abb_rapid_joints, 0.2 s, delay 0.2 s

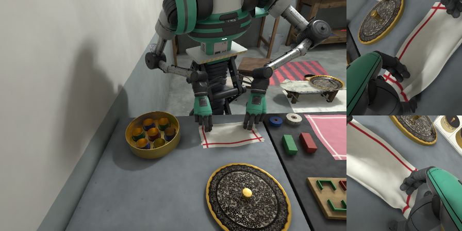R joints -32 23 -13 134 -15 -67 44, 300 -209 21, 0 -1 -100, 97 -26 0, 56, tips 15 11 125, 24 82 125, 7 82 125, -10 41 66, -22 39 59. L joints 52 33 -90 109 22 -54 52, 371 -36 24, 0 -1 -100, -77 64 0, 40, tips 15 -19 125, 24 -74 126, 7 -74 125, -10 -40 66, -21 -39 60. Torso joints 337. Base. Camera 838 -465 586, -75 15 -64, 29 95 -12
T_ROB_R: MoveAbsJ [-31.5,22.9,-13.3,133.7,-14.7,-66.9,44.1], vmax, fine, tool0;
T_ROB_R: g_MoveTo 56.1;
T_ROB_R: Set_thumb [14.9,10.9,124.6];
T_ROB_R: Set_index [23.6,82.1,125.2];
T_ROB_R: Set_middle [6.7,81.9,125.5];
T_ROB_R: Set_ring [-9.9,40.7,65.9];
T_ROB_R: Set_little [-21.5,39.0,59.2];
T_ROB_L: MoveAbsJ [51.8,32.9,-90.3,109.1,21.8,-54.1,51.7], vmax, fine, tool0;
T_ROB_L: g_MoveTo 40.0;
T_ROB_L: Set_thumb [15.2,-19.4,124.5];
T_ROB_L: Set_index [24.0,-74.2,125.7];
T_ROB_L: Set_middle [6.6,-74.5,124.8];
T_ROB_L: Set_ring [-9.9,-39.9,66.0];
T_ROB_L: Set_little [-21.0,-38.8,59.9];
Set_torso [336.9];
Set_base [0.0,0.0,0.0];

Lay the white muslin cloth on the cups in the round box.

T_ROB_R: MoveAbsJ [-32.5,24.5,-12.7,140.1,-12.2,-71.1,41.2], vmax, fine, tool0;
T_ROB_R: g_MoveTo 55.8;
T_ROB_R: Set_thumb [15.2,11.1,124.7];
T_ROB_R: Set_index [24.1,82.0,124.9];
T_ROB_R: Set_middle [6.7,82.0,125.5];
T_ROB_R: Set_ring [-9.9,40.7,66.1];
T_ROB_R: Set_little [-21.0,39.7,58.8];
T_ROB_L: MoveAbsJ [53.5,35.6,-88.6,116.2,24.3,-58.9,51.7], vmax, fine, tool0;
T_ROB_L: Set_thumb [15.0,-19.0,124.2];
T_ROB_L: Set_index [24.1,-74.7,125.4];
T_ROB_L: Set_middle [6.3,-74.9,125.3];
T_ROB_L: Set_ring [-9.9,-40.0,66.0];
T_ROB_L: Set_little [-20.7,-38.8,59.9];
